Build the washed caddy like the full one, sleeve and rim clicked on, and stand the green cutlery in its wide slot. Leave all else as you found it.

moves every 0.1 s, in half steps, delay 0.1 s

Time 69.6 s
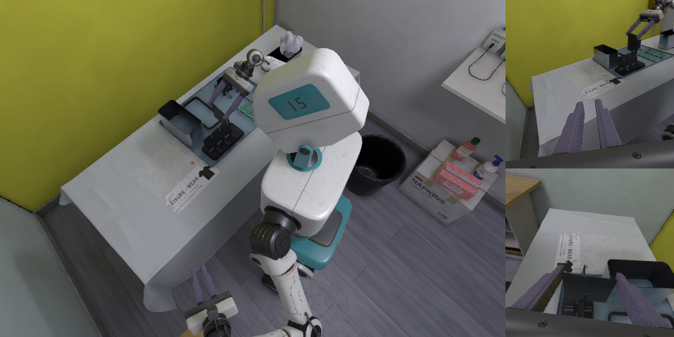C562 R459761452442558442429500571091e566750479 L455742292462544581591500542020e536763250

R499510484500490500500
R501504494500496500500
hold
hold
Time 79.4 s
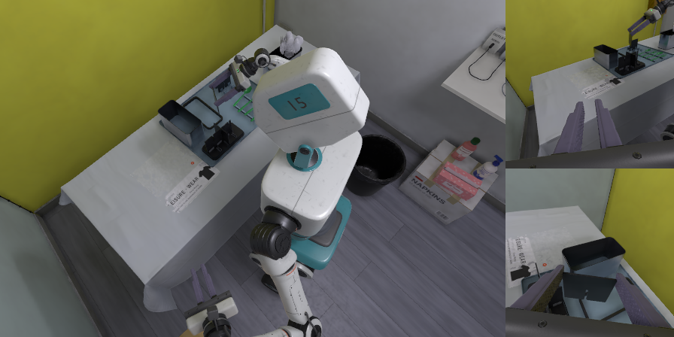C562 R453759471423557472466500594091e575747480 L455742292462544581591500542020e536762250

R491496414499462498500
R492498415499464498500
R492500415500464500500e449518490
R492506415500462500500
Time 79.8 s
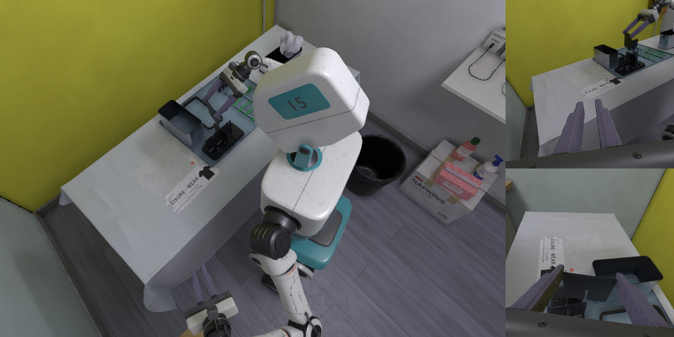C562 R451759453434558452441500581091e564750479 L455742292462544581591500542020e536763250

R495512428500468500500
R496518448498476501500
R498516471498484501500
hold
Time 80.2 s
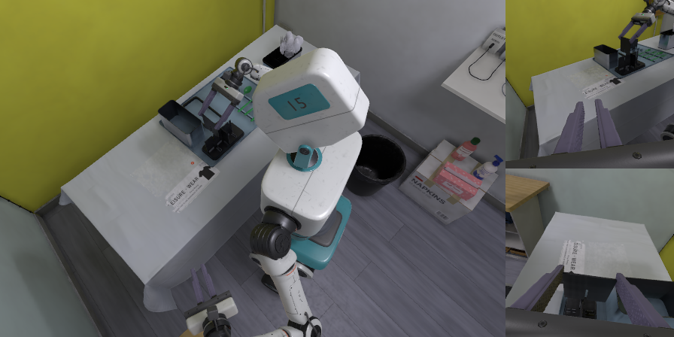C562 R450762441445557439426500568091e556753476 L455742292462544581591500542020e536763250

hold
hold
hold
R501510502
R504520502
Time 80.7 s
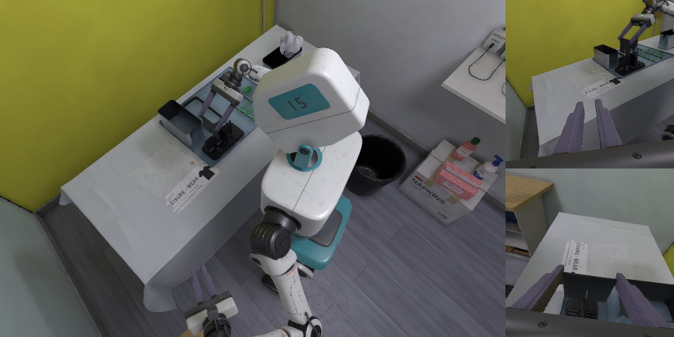C562 R450762441445557439426500567091e557753476 L455742292462544581591500542020e536763250

R502528503
R501532502
R500544500
R500550500
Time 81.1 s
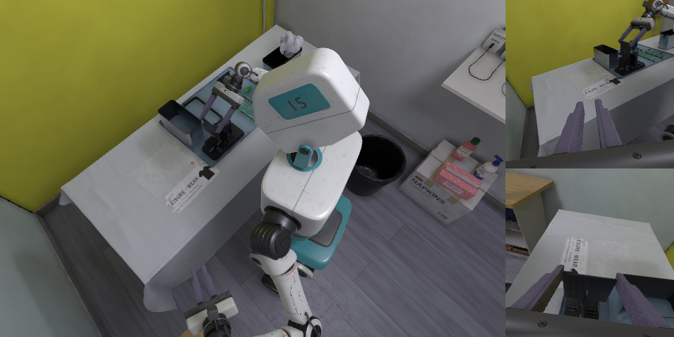C562 R451769441445557439426500567091e559755475 L455742292462544581591500542020e536763250

R500544500502500499500
R500534500
R500530500
R500528500
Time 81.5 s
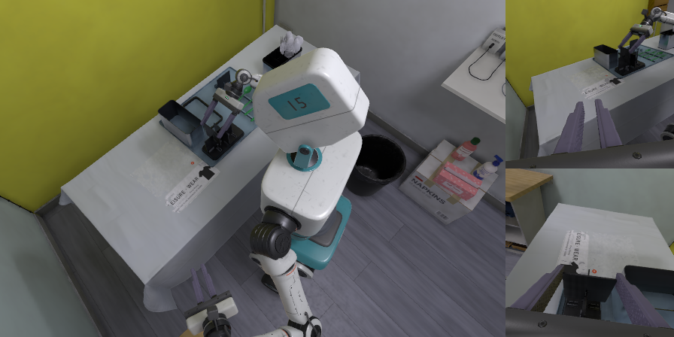C562 R451778441445558440426500567091e560758473 L455742292462544581591500542020e536763250

R500528500
R500528500
R500526500
R500524500
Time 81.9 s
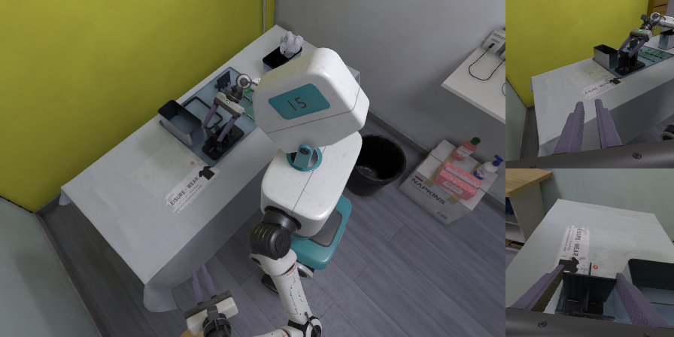C562 R450784441445558440426500567091e561760472 L455742292462544581591500542020e536763250

R500522500
R500518500
R501512502
hold
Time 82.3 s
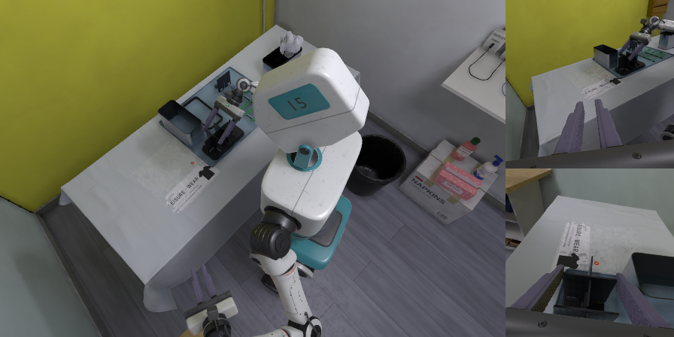C562 R450788441445558440426500567091e561761471 L455742292462544581591500542020e536763250

hold
R500500500500500500515
hold
hold
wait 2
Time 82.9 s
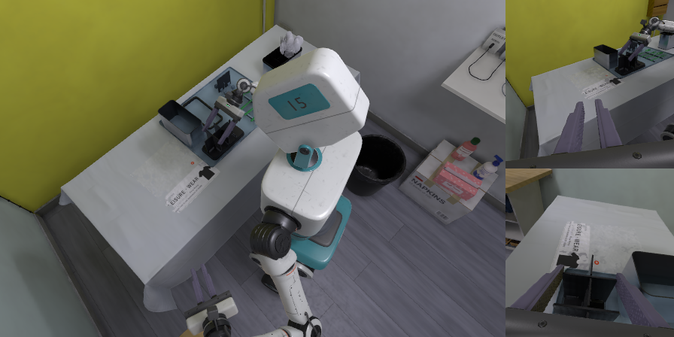C562 R451789441445557439426500567101e561761471 L455742292462544581591500542020e536763250

hold
R500496500
R500480500
R501462502500502500500
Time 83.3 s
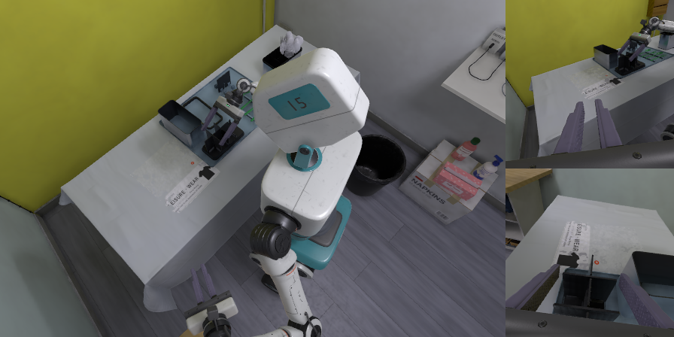C562 R451788441445557439426500567106e561761471 L455742292462544581591500542020e536763250

R498450508500510500500
R496444517500520500504
R499444536500528500500
R501450558500534500500e535482514
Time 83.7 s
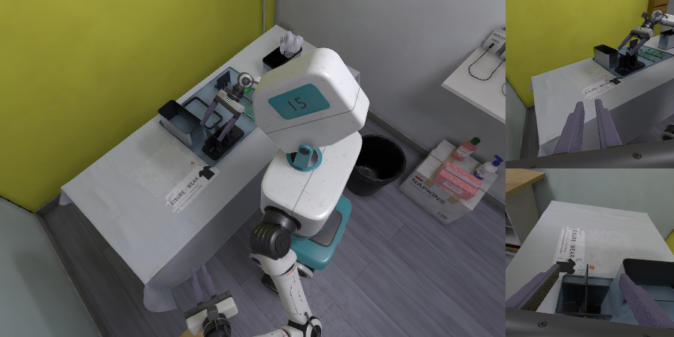C562 R450777444439558446434500575106e565756475 L455742292462544581591500542020e536763250

R503464573500536500500
R503476581500538500500
R504484585500538500500
R505490587498536501500
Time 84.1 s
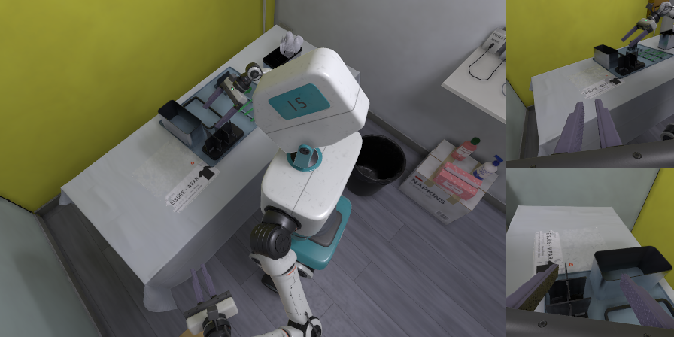C562 R451769460426558465457500590110e573752477 L455742292462544581591500542020e536763250

R505496587500536500500
R507502587501536502500
R507504587501538502500
R507506587500538500500
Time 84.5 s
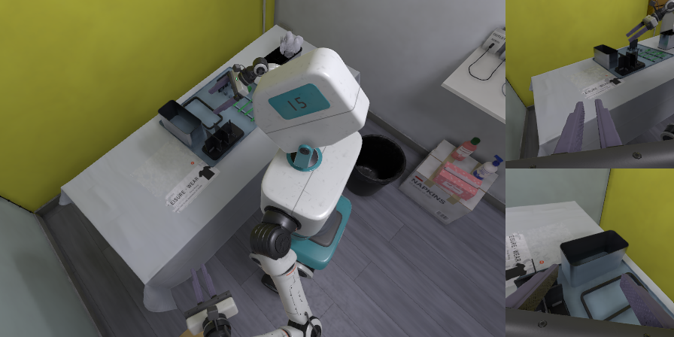C562 R452769479419557486483500599110e579749478 L455742292462544581591500542020e536763250

R507508587500536500500
R510510588502536499500
R510514588502538499500
R509516586500538500500
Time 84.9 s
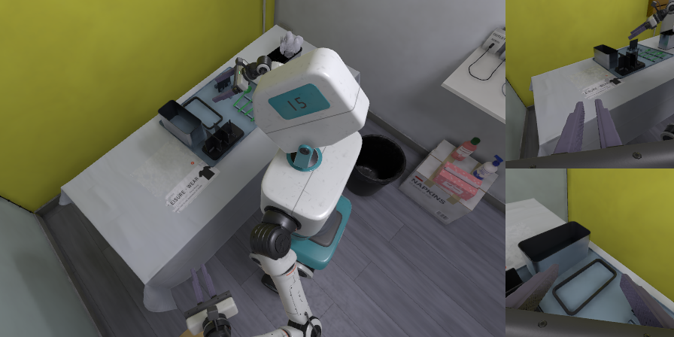C562 R454770496418557506507500600110e581749478 L455742292462544581591500542020e536763250

R510518584500538500500
R511518585500538500500
R513520584500538500500
R513524584502536499500
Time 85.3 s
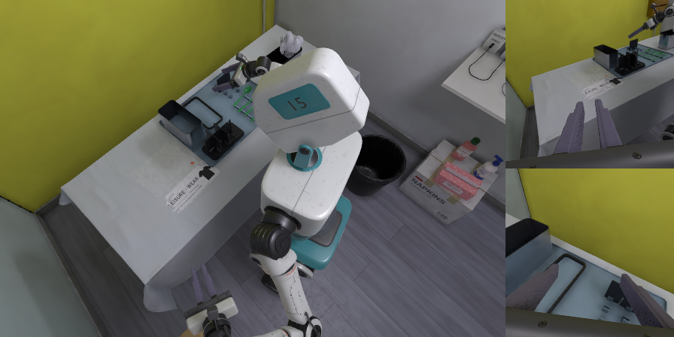C562 R457775517424557531539501592110e578752477 L455742292462544581591500542020e536763250

R512528580503536501500
R512530575501536502500
R510530557500530500500
R506528536502522499500
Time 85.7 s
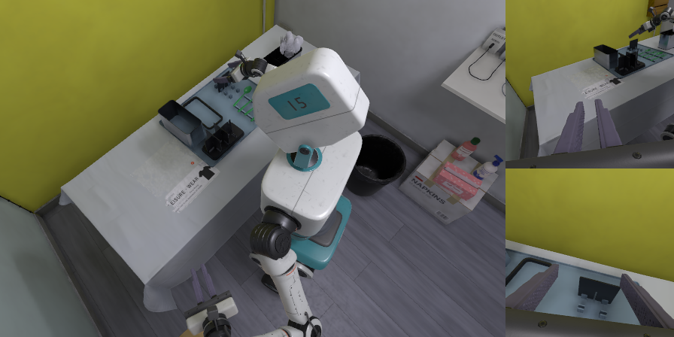C562 R459781534435557550561501579110e572757474 L455742292462544581591500542020e536763250

R503518517502512499500
R500506504500504500500
hold
hold
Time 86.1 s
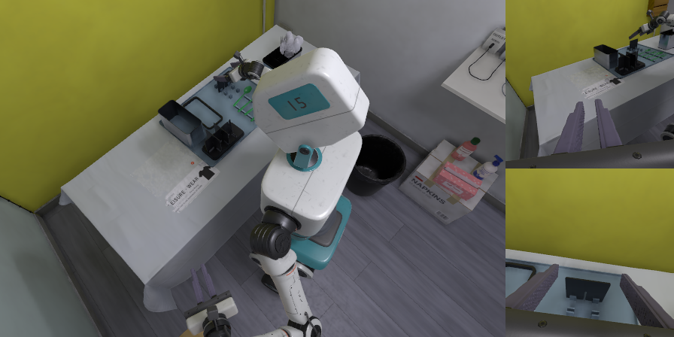C562 R460784537439557555567500574110e570759473 L455742292462544581591500542020e536763250

R498512504
R493526507
R489534509
R489532509
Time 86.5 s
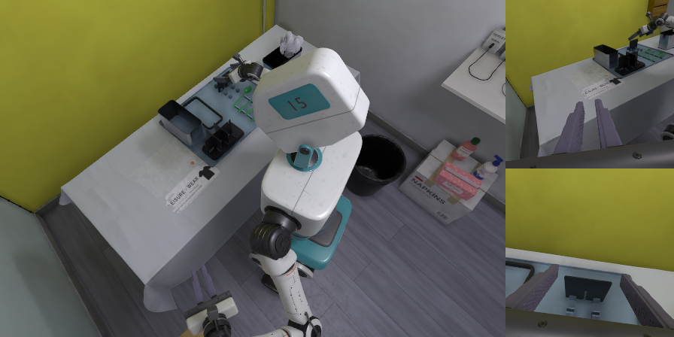C562 R459789539439557555567500574110e568760472 L455742292462544581591500542020e536763250

R492530510
R493526507
R495514503
R500504500
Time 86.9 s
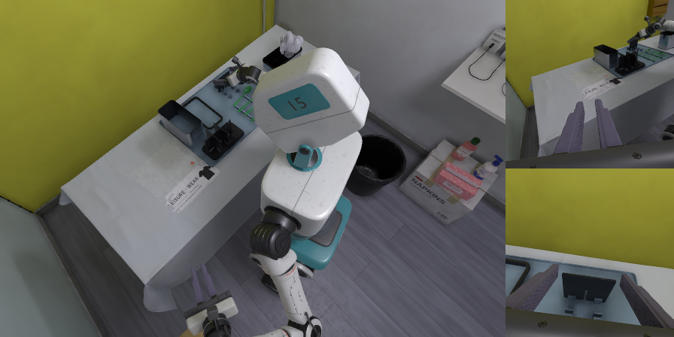C562 R457794540439557555567500574110e566762471 L455742292462544581591500542020e536763250

hold
R500500500500500500493
hold
R500500500
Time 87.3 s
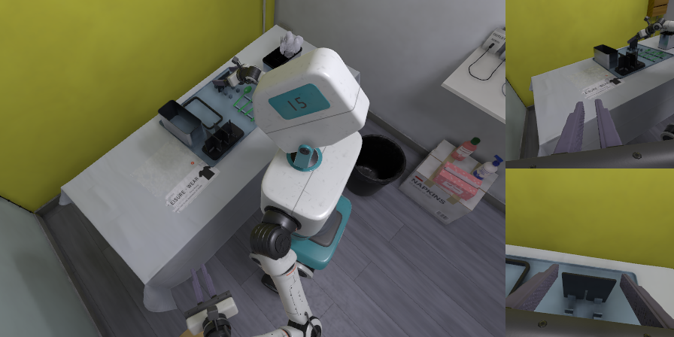C562 R457794540439557555567500574103e566762471 L455742292462544581591500542020e536763250

R500500500500500500493
hold
R500500500500500500493
hold
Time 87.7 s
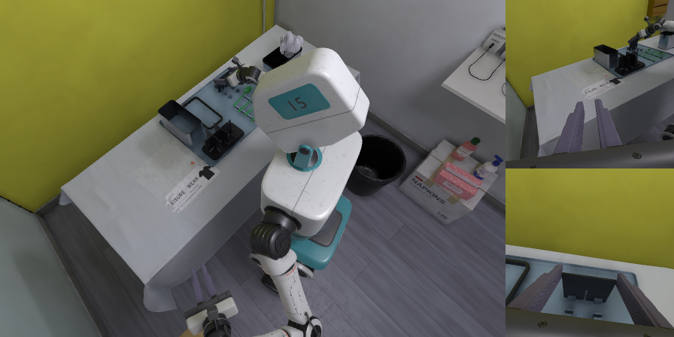C562 R457794540439557555567500574092e566762471 L455742292462544581591500542020e536763250

R500500500500500500493
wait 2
R500498500
R500482500
R500462500
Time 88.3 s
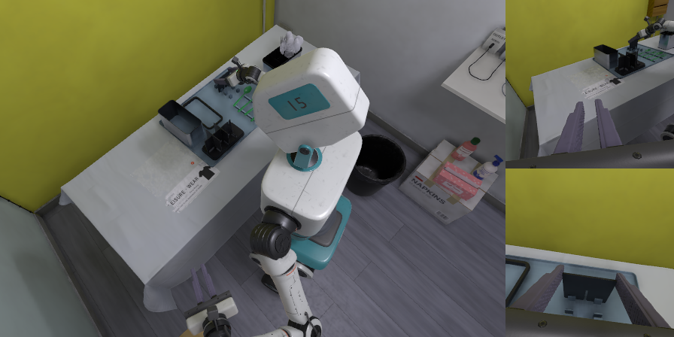C562 R457793540439557555567500574091e566761471 L455742292462544581591500542020e536763250

R499452491500490500500
R500452481500480500500
R500452467500470500500
R500454451500464500500
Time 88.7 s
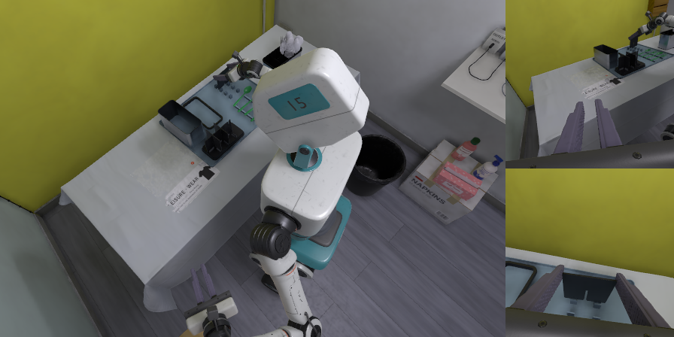C562 R457783537434557549559500580091e571756475 L455742292462544581591500542020e536763250

R502460440500464500500
R505466436500464500500
R505470436498462501500
R505470433498462501500
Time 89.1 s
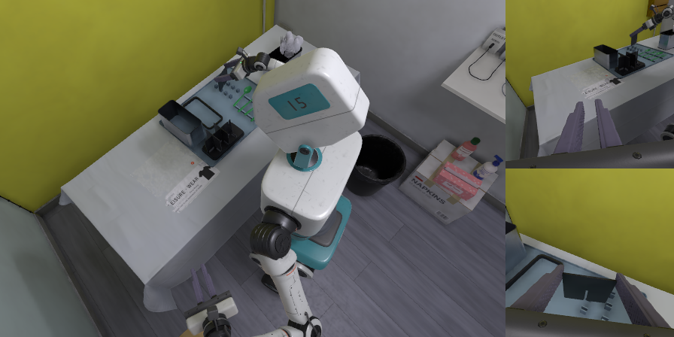C562 R458776526425557532539499592091e578750478 L455742292462544581591500542020e536763250

R506474430500462500500
R506476430499462498500
R508476429499462498500e508494502
R509476431500462500500e504498500
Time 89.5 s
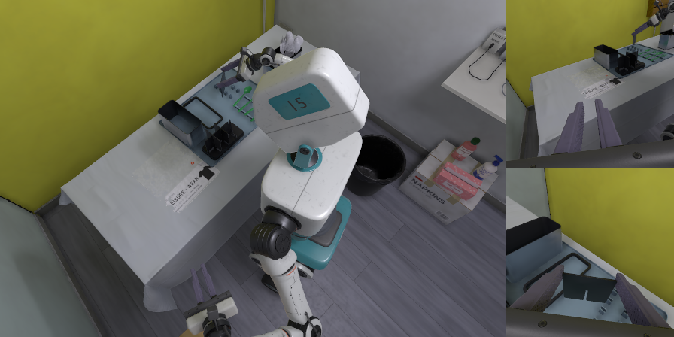C562 R459769509418558507508500600091e584745480 L455742292462544581591500542020e536763250

R509480428500462500500
R509480428500462500500
R509482428498462501500
R510484430497462499500
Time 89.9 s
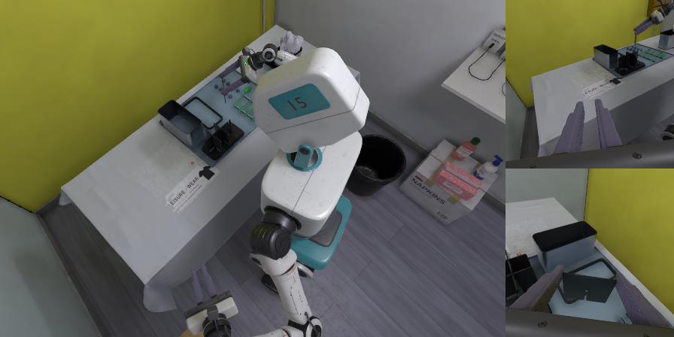C562 R461764494420557484479499598091e583744480 L455742292462544581591500542020e536762250

R512484429500464500500
R514486428500464500500
R514488428500462500500
R512490429499462498500
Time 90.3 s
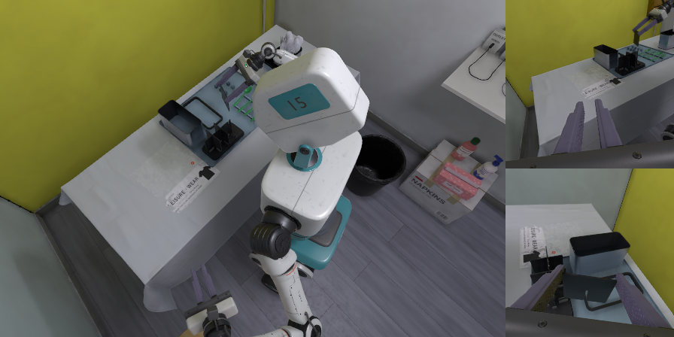C562 R464761478427557462453500588091e580745480 L456742292462544581591500542020e536762250

R512496429499464498500
R514500432500464500500
R512508448500470500500
R508512467500480500500
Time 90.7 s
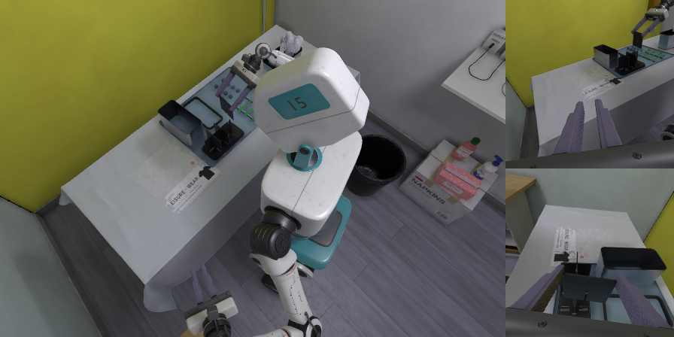C562 R467760463441558444431500572091e574747480 L455742292462544581591500542020e536762250

R506510482500488500500
hold
R500500500
hold
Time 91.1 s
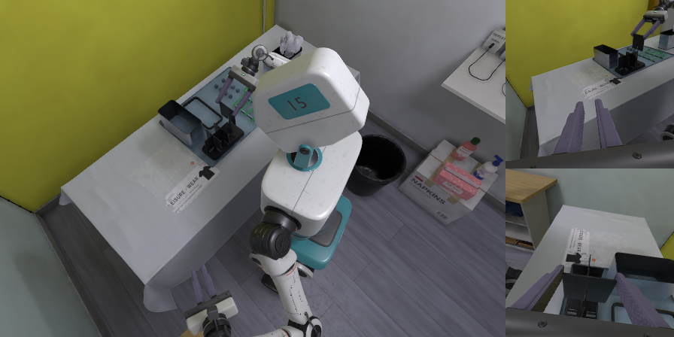C562 R468762460445558439426500567091e572748480 L455742292462544581591500542020e536762250

R498502501
R498510501
R500520500
R500528500
R500534500
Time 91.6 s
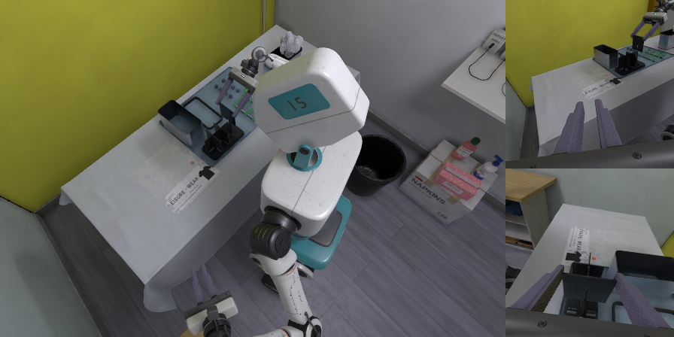C562 R467766460445558439426500567091e573749479 L455742292462544581591500542020e536762250

R500542500
R500550500
R500544500
R500534500
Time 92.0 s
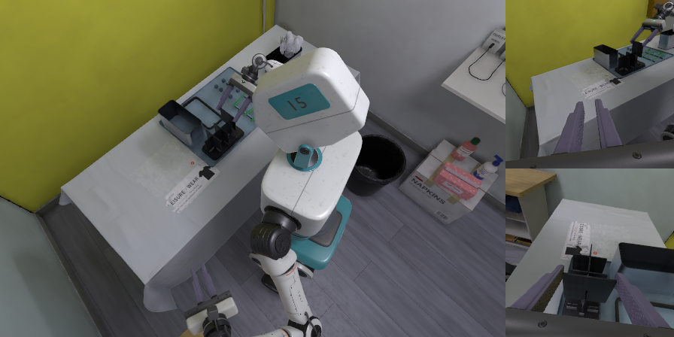C562 R467775460445557439426500567091e574752477 L455742292462544581591500542020e536762250

R500528500
R502528499
R502528499
R500528500
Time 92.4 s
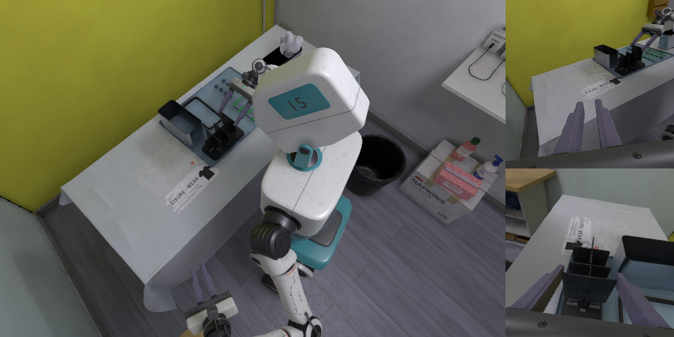C562 R468782459445557439426500567091e575754476 L455742292462544581591500542020e536762250

R500526500
R500522500
R500520500
R500520500
